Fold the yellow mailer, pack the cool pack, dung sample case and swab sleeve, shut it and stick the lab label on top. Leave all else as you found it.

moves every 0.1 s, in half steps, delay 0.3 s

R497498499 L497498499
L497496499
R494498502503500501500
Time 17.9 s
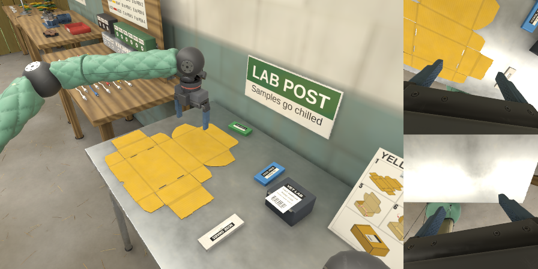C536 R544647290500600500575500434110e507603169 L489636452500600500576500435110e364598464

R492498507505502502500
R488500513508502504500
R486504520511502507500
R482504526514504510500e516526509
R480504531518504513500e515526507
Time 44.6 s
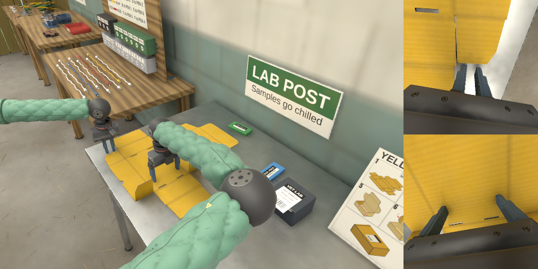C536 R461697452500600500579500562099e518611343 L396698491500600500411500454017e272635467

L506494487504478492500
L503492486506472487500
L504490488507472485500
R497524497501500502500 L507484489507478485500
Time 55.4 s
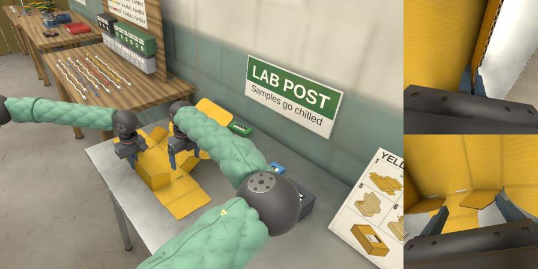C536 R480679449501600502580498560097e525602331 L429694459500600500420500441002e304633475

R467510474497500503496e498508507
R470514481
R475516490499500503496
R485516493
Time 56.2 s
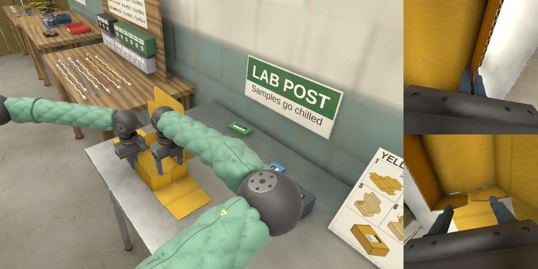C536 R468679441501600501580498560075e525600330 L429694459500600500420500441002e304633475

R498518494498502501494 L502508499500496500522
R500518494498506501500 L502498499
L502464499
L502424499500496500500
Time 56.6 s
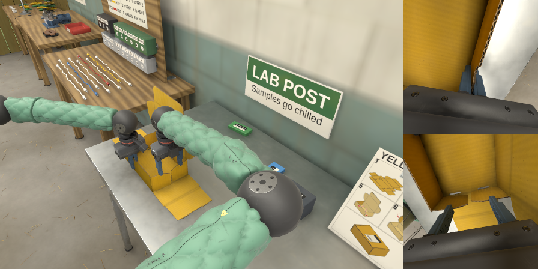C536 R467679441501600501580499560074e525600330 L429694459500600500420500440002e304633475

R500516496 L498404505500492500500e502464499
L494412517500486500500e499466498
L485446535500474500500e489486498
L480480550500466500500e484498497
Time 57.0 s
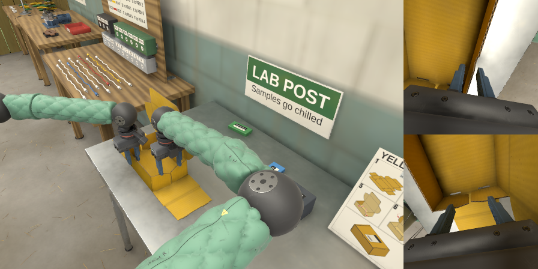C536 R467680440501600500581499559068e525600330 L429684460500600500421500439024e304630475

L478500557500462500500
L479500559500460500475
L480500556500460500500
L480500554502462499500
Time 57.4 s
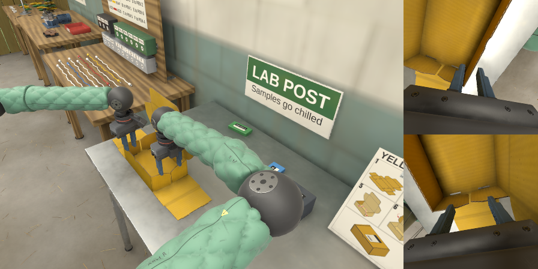C536 R467680440501600501581499559068e525600330 L426675467500600500432500426024e301625474

L480500554503464501500
L478500557501462502500
L480500554500462500500e493500498
L480498556500460500500
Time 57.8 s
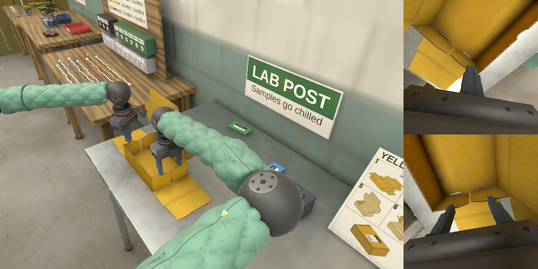C536 R467680440501600500581499559068e525600330 L421675482500600500461500408000e296626474

L480496556502462499500
L478498557502460499500
L478500555500462500500
L480500554500462500500
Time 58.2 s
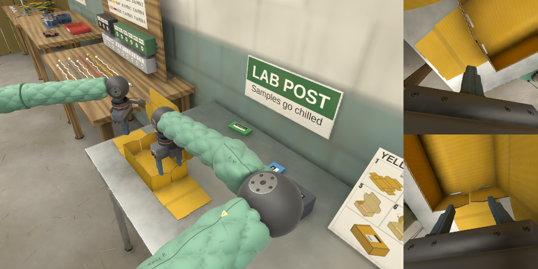C536 R467680440501600500581499559068e525601330 L417676494500600499489499401000e293626473

L480500556500462500500
L480498556503462501500e507498502
L480498556503462501500
L480500556500462500500
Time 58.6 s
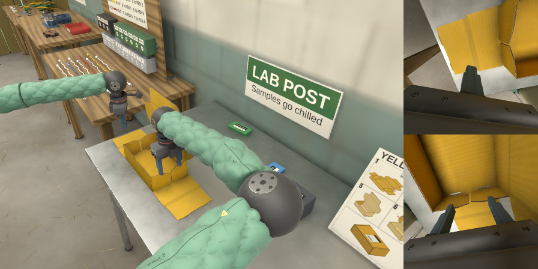C536 R467680440501600500581499559068e525600330 L412676507500600499518499402000e291627473

L480516554500462500500
L480530550502464499500
L488556532502476499500
L494574513e512526504
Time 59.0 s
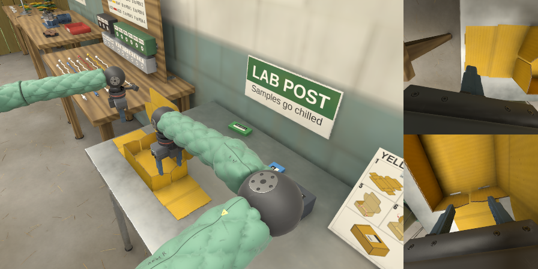C536 R467680440501600501581499559068e525600330 L408677520500600499545499411000e290627472

L499572503501498502500
L500550500
L500532496
hold
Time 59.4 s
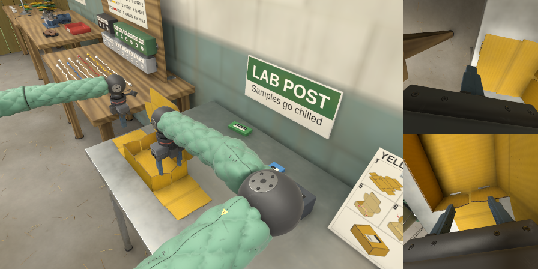C536 R467680440501600500581499558068e525600330 L405691527500600500558500418000e290631473

hold
hold
hold
L501504497
L502510495
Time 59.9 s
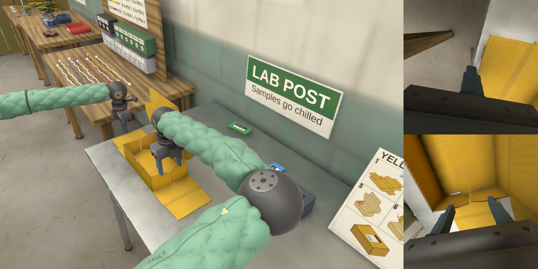C536 R467680440501600500581499558068e525600330 L405696526500600500558500419000e291633473

L504506492
L507500489
L508498486
L508496488
L505494492
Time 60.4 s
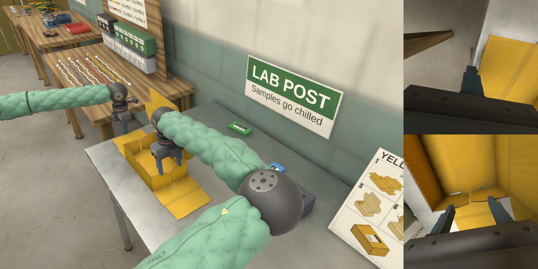C536 R467680440501600500581499558068e525600330 L406698526500600500558500419000e291634473

L505490492
L507480489
L508470488
L511458483
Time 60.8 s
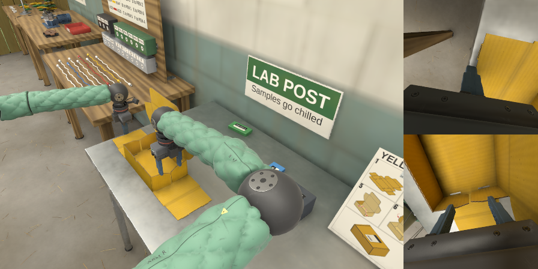C536 R467680440501600500581499558068e525600330 L406698525499600501558501419000e291634473

L514452480e516484503
L521448471
L528450460
L534460453
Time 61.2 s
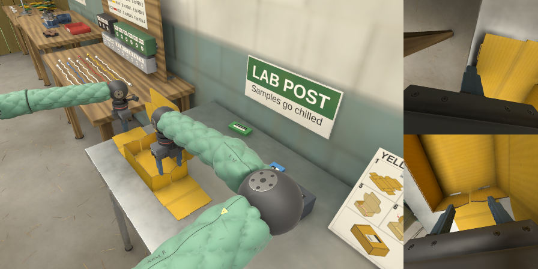C536 R467680440501600500581499558068e525600330 L407693524499600501558501419000e291633473

L535476451
L527504462
L516518479
L516494475
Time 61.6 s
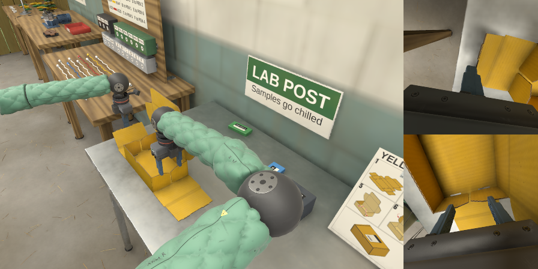C536 R467680440501600500581499558068e525600330 L412682517499600501558501419000e293628473

L526458461e527486505
L539442445e536478506
L547442436499500498510e541482506
R500518496499500503500 L546460434500500500508e538488505
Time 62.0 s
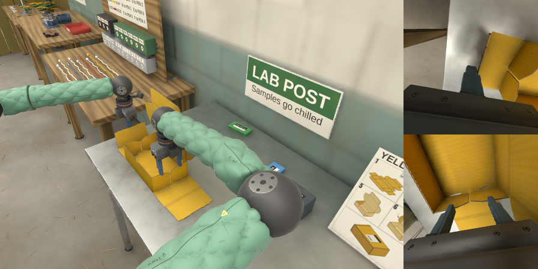C536 R467680440501600500581499558067e525600330 L416683511499600500558500419000e296629474

L545476437500500500530
L536496448
L525512465499500498540
L519524472500500500525
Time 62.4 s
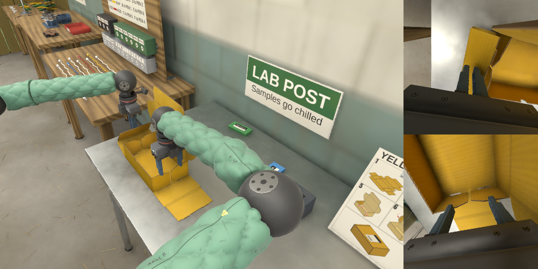C536 R468680440501600500582499558067e525600330 L425673499500600500558500419005e301624474

L515528477500500500517
L515532477501500497500
L518538479505500492495
L516544486513500482500e489520500
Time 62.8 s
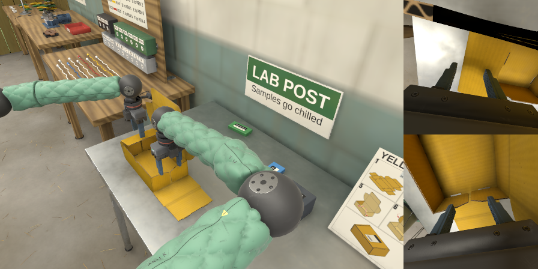C536 R467680440500600500581500558068e525600330 L431675490500600500558500419055e306625475

L512544498518500474480
L505542509521500471500
L500550517521500471482
L499538520520500473500
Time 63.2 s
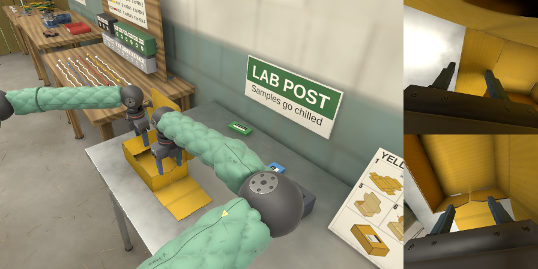C536 R467680440500600501581499558068e525600330 L435683487507600505558500419062e305628475

L496522518519500476485
L495514517514500480500
L496508512512500485493
L496506508507500491500
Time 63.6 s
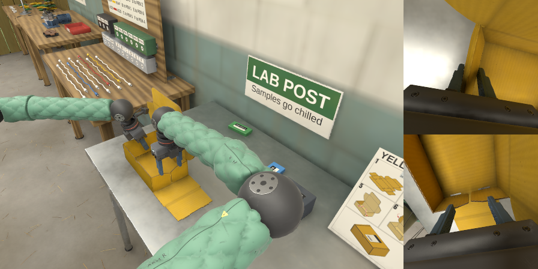C536 R468680440500600501582499558068e525601330 L435691489527594519558500419028e295634474

L496508506
L496512506503498501500
L498516505
L497520503
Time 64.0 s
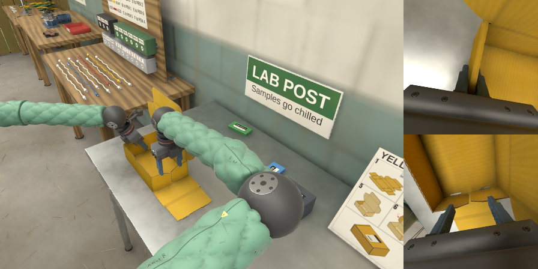C536 R468680440500600501582499558068e525601330 L435693491539588526558499418011e288637472

L495526504
L496534506
L498538505
L498536505e509512501
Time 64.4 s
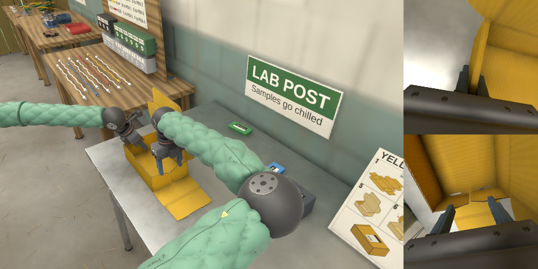C536 R468680440500600501582499558068e525601330 L435694491539588527558499418010e288638472

hold
hold
hold
hold
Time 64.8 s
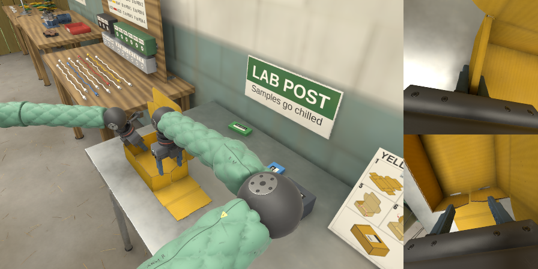C536 R468680440500600501582499558068e525600330 L435695491537589526558500418010e289637472

hold
L500536506
L500540506
L500542506
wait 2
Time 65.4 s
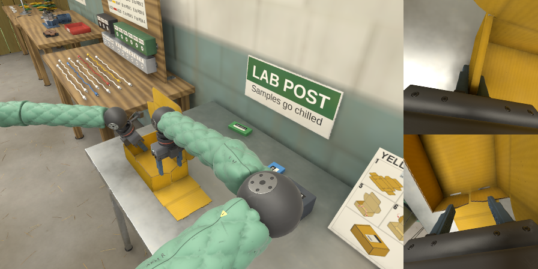C536 R468680440500600501582499558068e525600331 L435695491536590525558500418010e289637472

L501526508
L501510508
L503498508
L503486508
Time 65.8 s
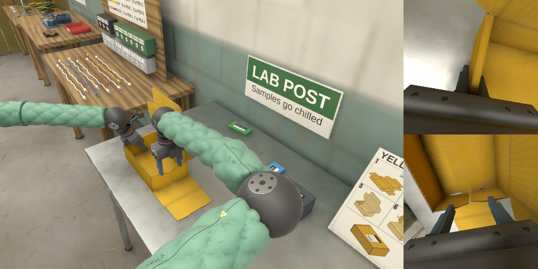C536 R468680440500600501582499558068e525600331 L434695491535590525558500418010e290637472

L502488506
L500492504
L499504503
L499516503
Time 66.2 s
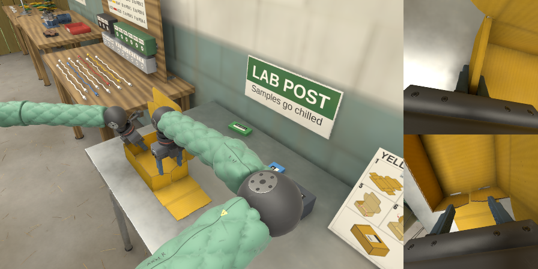C536 R468680441500600500582500558068e525600330 L435694491537590525558500418010e289637472

L498526501
L496534501e509514501
L496540501e504516500
L499544503e504520500
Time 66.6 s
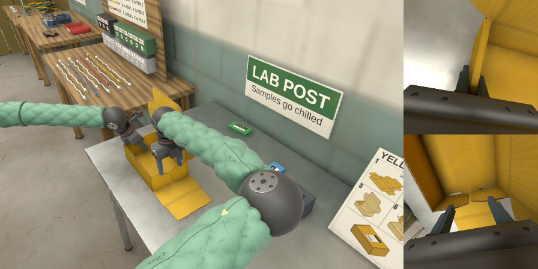C536 R468680440500600501582499558068e525600330 L435694491538589526558500418010e288637472

Le504520500
hold
hold
R502500499500500500500 L500500500500500500500
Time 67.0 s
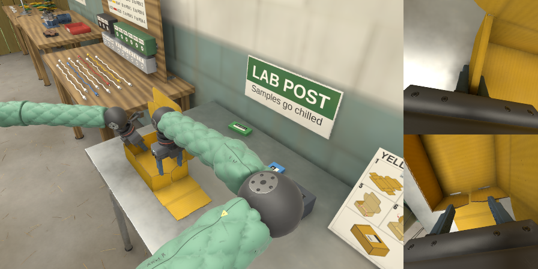C536 R468680440500600501582499558068e525600330 L435695491536590525558500418009e289637472

hold
R501500497
hold
hold
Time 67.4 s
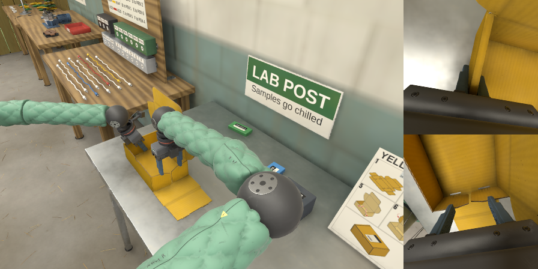C536 R468679441501600501582499558068e525601330 L434695491533592522557499418010e290636473

L499502498505500496497
hold
L499502498506498493500
L500498500510496488500
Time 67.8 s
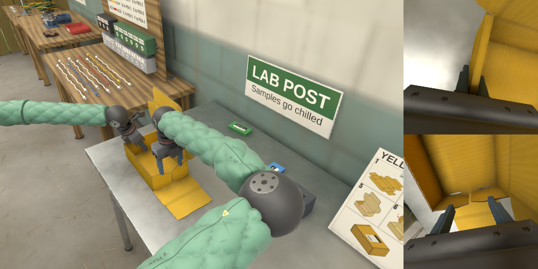C536 R468679441501600501581499558068e525600330 L435695491534591523557499418010e290636473

L500496500512496485500
L501498502
hold
L503506501
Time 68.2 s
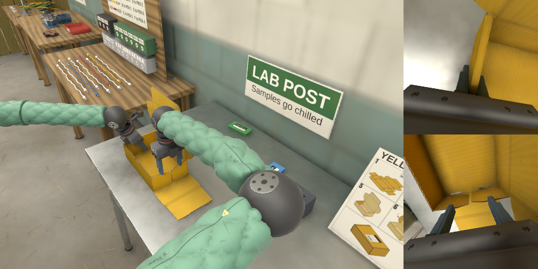C536 R468679440501600501581499558068e525600330 L434694491536590525558500418009e289636472

L503510501
L503518501
L503524501
L503532501
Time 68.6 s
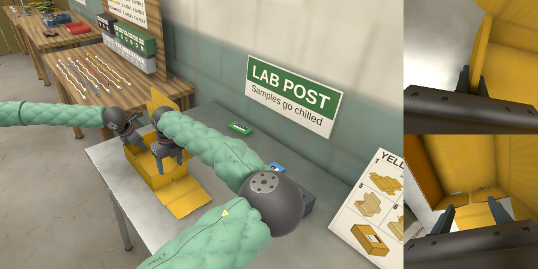C536 R468679440501600501581499558068e525600329 L434694491537589526558500419009e288637472

L503538501
L503542501
L503544501
hold
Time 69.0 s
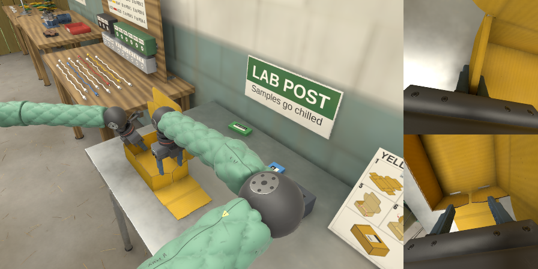C536 R468679440501600501581499558068e525600330 L434695491536590526558500418009e289637472

R500502500 L501544502507498491500
hold
hold
hold
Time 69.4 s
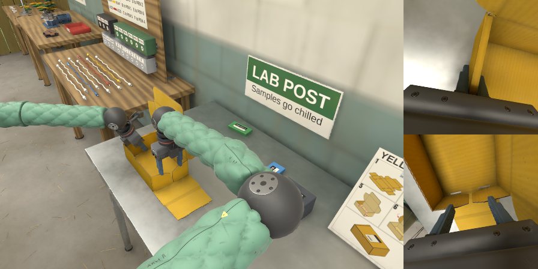C536 R468679440500600501582499558069e525601330 L434695491536589526558500419009e289638472

hold
hold
hold
hold
